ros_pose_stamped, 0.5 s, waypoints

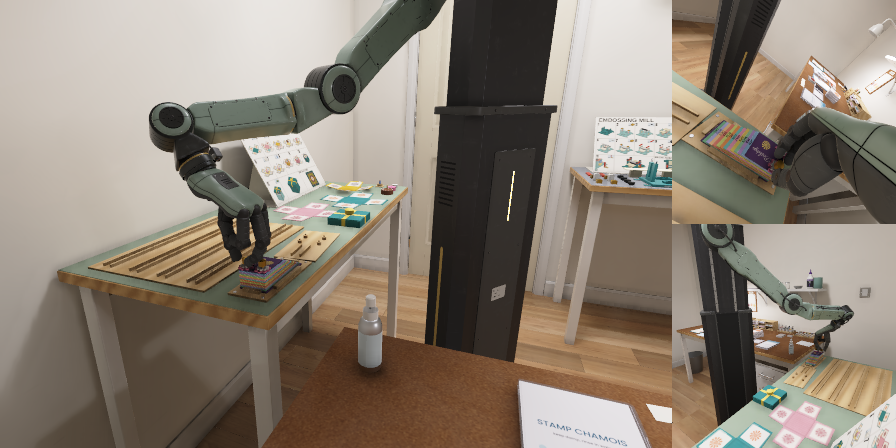R -30 546 75, 0 1 -100, -79 -61 0, 16, tips 19 39 149, 31 74 150, 8 74 150, -14 48 79. Base. Camera -705 721 342, 84 -46 -30, -49 -87 -1
pose: {position: {x: -0.0305, y: 0.5460, z: 0.0747}, orientation: {x: -0.897, y: 0.441, z: 0.002, w: 0.003}}
gripper: {position: 0.0162}
thumb: {thumb_x: 0.0192, thumb_y: 0.0386, thumb_z: 0.1489}
index: {index_x: 0.0307, index_y: 0.0737, index_z: 0.1497}
middle: {middle_x: 0.0078, middle_y: 0.0740, middle_z: 0.1500}
ring: {ring_x: -0.0136, ring_y: 0.0483, ring_z: 0.0793}
base: {forward: 0.0000, left: 0.0000, turn_left: 0.000}

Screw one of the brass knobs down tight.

pose: {position: {x: -0.0302, y: 0.5452, z: 0.0741}, orientation: {x: -0.886, y: 0.464, z: 0.001, w: 0.003}}
gripper: {position: 0.0056}
thumb: {thumb_x: 0.0192, thumb_y: 0.0446, thumb_z: 0.1489}
index: {index_x: 0.0307, index_y: 0.0697, index_z: 0.1497}
middle: {middle_x: 0.0077, middle_y: 0.0690, middle_z: 0.1500}
ring: {ring_x: -0.0136, ring_y: 0.0483, ring_z: 0.0794}
